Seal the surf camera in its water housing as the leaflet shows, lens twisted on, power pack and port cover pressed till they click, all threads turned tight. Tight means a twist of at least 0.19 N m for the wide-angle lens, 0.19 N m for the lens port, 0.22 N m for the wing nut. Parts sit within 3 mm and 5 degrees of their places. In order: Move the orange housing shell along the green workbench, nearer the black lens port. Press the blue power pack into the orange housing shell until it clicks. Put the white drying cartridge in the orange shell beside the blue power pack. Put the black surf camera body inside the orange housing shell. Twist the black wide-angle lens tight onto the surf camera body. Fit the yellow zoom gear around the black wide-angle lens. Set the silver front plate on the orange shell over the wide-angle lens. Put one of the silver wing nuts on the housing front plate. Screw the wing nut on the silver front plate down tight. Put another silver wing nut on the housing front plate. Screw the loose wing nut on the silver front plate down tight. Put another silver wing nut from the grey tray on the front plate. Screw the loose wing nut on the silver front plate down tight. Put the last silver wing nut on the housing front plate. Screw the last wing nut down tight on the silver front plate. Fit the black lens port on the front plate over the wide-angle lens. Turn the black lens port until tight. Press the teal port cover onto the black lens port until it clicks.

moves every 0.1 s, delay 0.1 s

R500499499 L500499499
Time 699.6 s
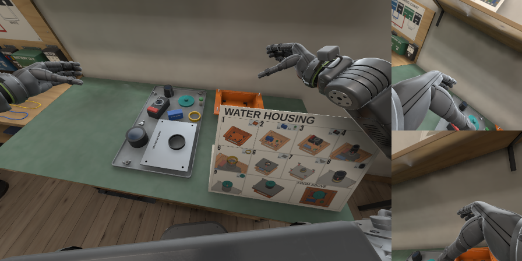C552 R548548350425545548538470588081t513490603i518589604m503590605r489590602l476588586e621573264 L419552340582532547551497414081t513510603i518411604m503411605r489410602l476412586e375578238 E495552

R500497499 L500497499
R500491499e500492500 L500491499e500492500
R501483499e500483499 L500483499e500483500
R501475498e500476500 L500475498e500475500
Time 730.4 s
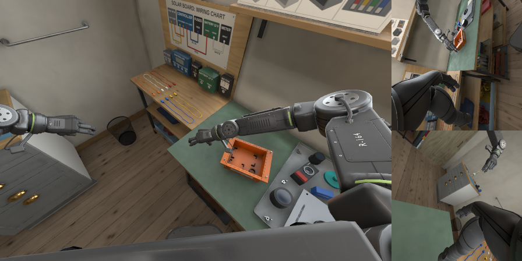C552 R503646340483595526401484494081t513492604i520587605m505587605r492534556l482533550e586562308 L389610333493591542402501483056t513495605i520426606m505426606r492466555l482467550e371563239 E495552

R464478436500492523500
R468469439502493525500
R476458446505496526500
R484451455508499527500
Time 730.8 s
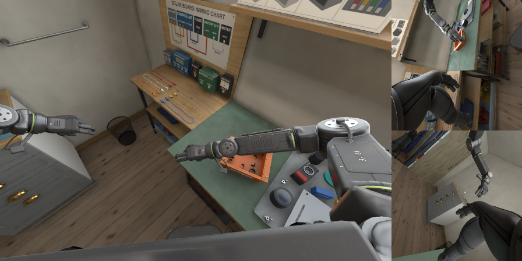C552 R488639317456587522411458484081t513491603i520588605m505588605r492534556l482533550e593576299 L389610333493591542402501483056t513495605i520426606m505426606r492466555l482467550e371563239 E495552

R496447468512502525500e524543444
R506449479514505521500e522536442
R516454491516507516500
R524461499517509512500
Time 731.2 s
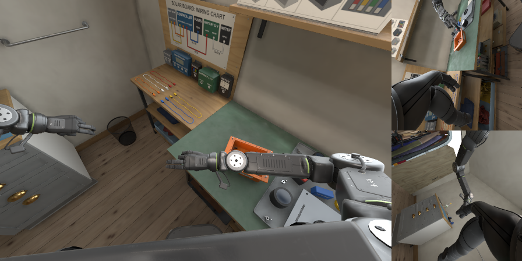C552 R485621305433567532426436477081t513491603i520588605m505588605r492534556l482533550e602590282 L389610333493591542402501483056t513495605i520426606m505426606r492466555l482467550e371563240 E495552

R531469505519510507500
R536477509519510502500
R540485513518510498500
R543493516517509494500
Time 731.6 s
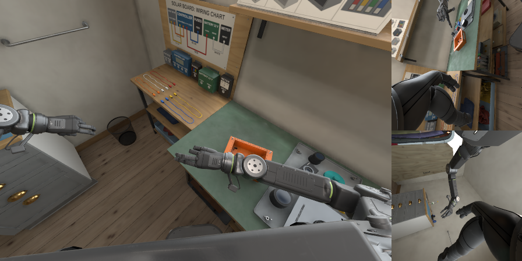C552 R495608307432551552430435471081t513491603i520588605m505588605r492534556l482533550e609596263 L389610333493591542402501483056t513495605i520426606m505426606r492466555l482467550e371564240 E495552

R547500519516509491500
R552507521515509488500e516486468
R557513522513508485500e516481472
R562518523510508483500e516477476
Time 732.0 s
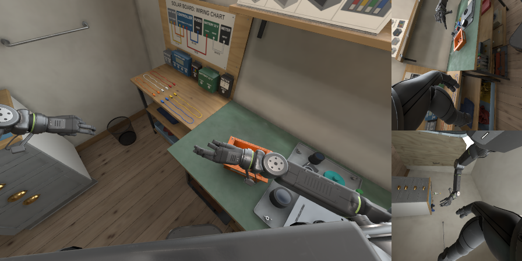C552 R511607314443545569421449467081t513491603i520588605m505588605r492534556l482533550e615593249 L389610333493591542402501483056t513495605i520426606m505426606r492466555l482467550e371564240 E495552

R565521522507508482500e516475479
R568523520504508482500e515473482
R570524518501508482500e513473485
R571524515499508483500e511475486
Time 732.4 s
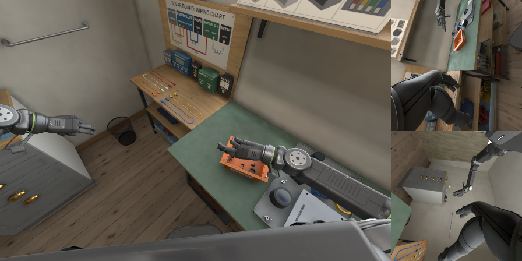C552 R534614323459548578409470471081t513491603i520588605m505588605r492534556l482533550e620584241 L389610333493591542402501483056t513495605i520426606m505426606r492466555l482467550e371564240 E495552

R572523512497508485500e509477487
R572522508495509486500
R572521504493509488500
R573520500492510489500e503487486
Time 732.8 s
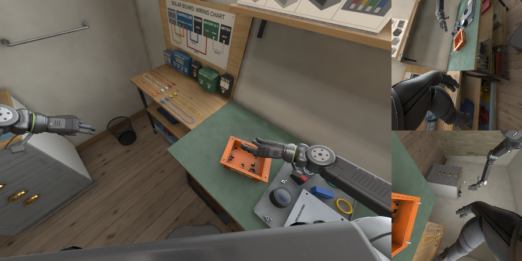C552 R560623327476557579403487480081t513491603i520588605m505588605r492534556l482533550e623577235 L389610333493591542402501483056t513495605i520426606m505426606r492466555l482467550e371564240 E495552

R574519496491510490500e500494483
R574519491490511491500
R574519486490512493500e495505481
R573518482489513494500e494508482
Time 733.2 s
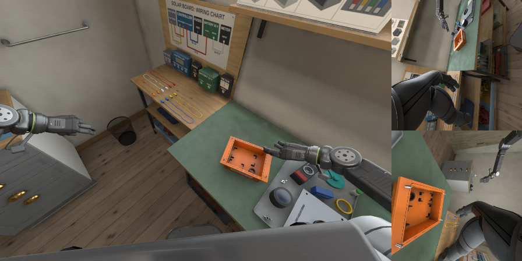C552 R587630327492567574400498492081t513491603i520588605m505588605r492534556l482533550e623575229 L389610333493591542402500483056t513495605i520426606m505426606r492466555l482467550e371564240 E495552

R571518477488513496500e492511483
R568518473488513497500
R566519467487514499500e493509487
R564521462487515501500e493508488
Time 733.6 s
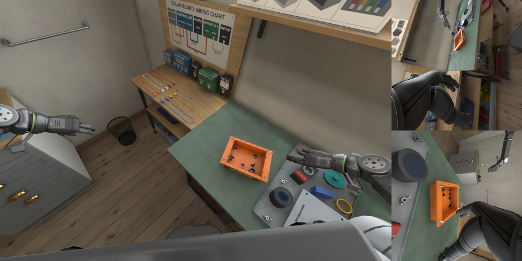C552 R613637319506576565400503507081t513491603i520588605m505588605r492534556l482533550e620578223 L389610333493591542402500483056t513495605i520426606m505426606r492466555l482467550e371564240 E495552

R560525457487516503500
R554528454487516504500
R543532456488514505500
R532533462490512505500
